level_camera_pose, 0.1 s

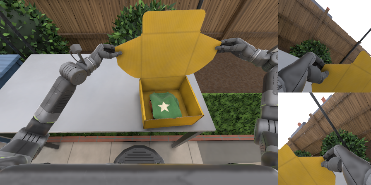R 390 322 491, -96 23 16, 13 -12 98, 0, tips 15 46 125, 21 61 127, 3 55 129, -12 57 121, -27 59 110. L -94 323 455, 92 24 30, 28 13 -95, 0, tips 16 -42 123, 20 -55 125, 5 -51 126, -13 -57 122, -28 -72 110. Base. Head 0 54. Camera 631, 0 82 57, 100 0 0
R598580373404523516513488598000t500500500i500500500m500500500r500500500l500500500 L476581364592524530528513405000t500500500i500500500m500500500r500500500l500500500 B500500500 E500500

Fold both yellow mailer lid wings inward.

R597581373404523518515485598000t501525489i500494498m504474484r499501499 L476580366593523529526516405000t501481491i500511496m500516491 E500499
